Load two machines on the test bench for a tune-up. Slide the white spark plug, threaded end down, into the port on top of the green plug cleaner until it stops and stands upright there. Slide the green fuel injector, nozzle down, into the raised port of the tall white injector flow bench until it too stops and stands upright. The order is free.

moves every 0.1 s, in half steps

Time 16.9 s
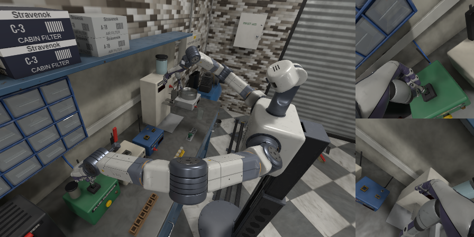C536 R498605484500600500408500540096t515488623i521606624m504606625r487607622l472604602e582591518 L417661352496600502591505460002t514461624i523442625m506445625r490457556l478458551e514592310

L500504500
L500504500
L502506499
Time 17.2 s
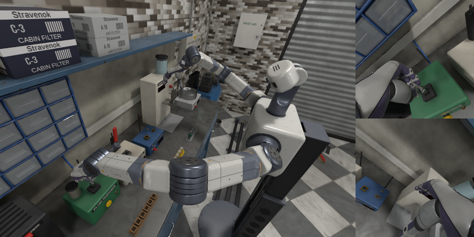C536 R498605484500600500408500540096t515488623i521606624m504606625r487607622l472604602e582591518 L417662352495600502591505460002t514461624i523442625m506445625r490457556l478458551e514592310

L500508500
L500500500t502491497i499507498
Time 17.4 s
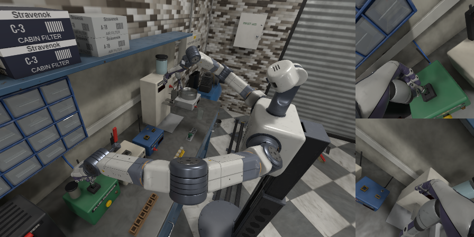C536 R498605484500600500408500540096t515488623i521606624m504606625r487607622l472604602e582591518 L417662352495600502591505460002t514461624i523442625m506446625r490457556l478458551e514592310

hold
hold
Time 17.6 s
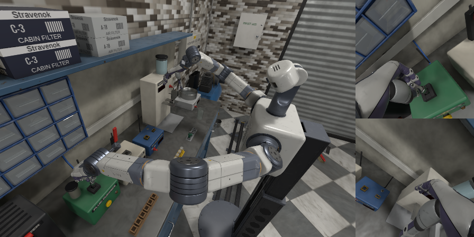C536 R498605484500600500408500540096t515488623i521606624m504606625r487607622l472604602e582591518 L417661352495600502591505460001t515460624i524443625m506445625r490457556l478458551e514592310

Lt501491497
hold
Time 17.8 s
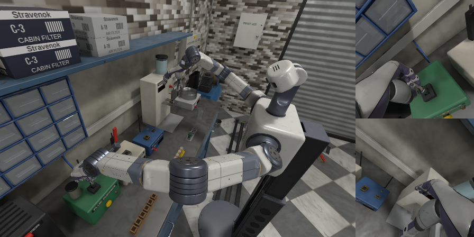C536 R497605484500600500408500540096t515488623i521606624m504606625r487607622l472604602e582591518 L417661352495600502591505460001t515460624i524443625m506445625r490457556l478458551e514592310

hold
L499498498t501493498i498506498
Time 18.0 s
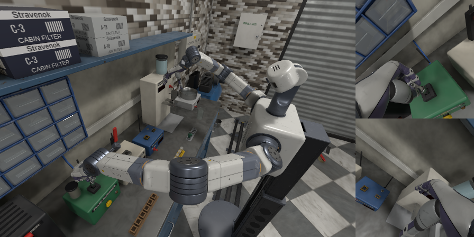C536 R498605484500600500408500540096t515488623i521606624m504606625r487607622l472604602e582591518 L417661352495600502591505460001t514460624i524443625m506445625r490457556l478458551e514592310

L497496497
hold
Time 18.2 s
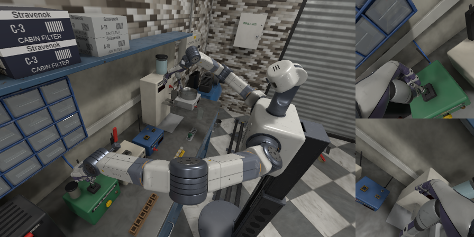C536 R498605484500600500408500540096t515488623i521606624m504606625r487607622l472604602e582591518 L417661352496600502592505460002t514461624i523442625m506445625r490457556l478458551e514592310

L497496499
hold
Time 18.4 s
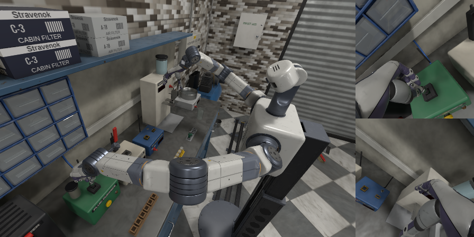C536 R497605484500600500408500540096t515488623i521606624m504606625r487607622l472604602e582591518 L417661352496600502592505460002t514461624i523442625m506446625r490457556l478458551e514592310

hold
hold
hold
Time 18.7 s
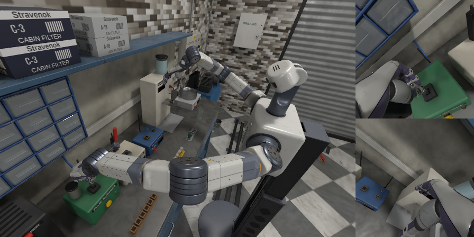C536 R498605484500600500408500540096t515488623i521606624m504606625r487607622l472604602e582591518 L417661352496600502592505460002t514461624i523442625m506446625r490457556l478458551e514592310

L501502502
L501504502
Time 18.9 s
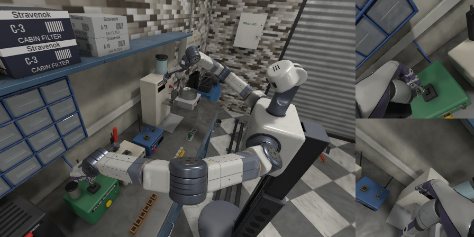C536 R497605484500600500408500540096t515488623i521606624m504606625r487607622l472604602e582591518 L417661352496600502592505460002t514461624i523442625m506446625r490457556l478458551e514592310

hold
L500504500
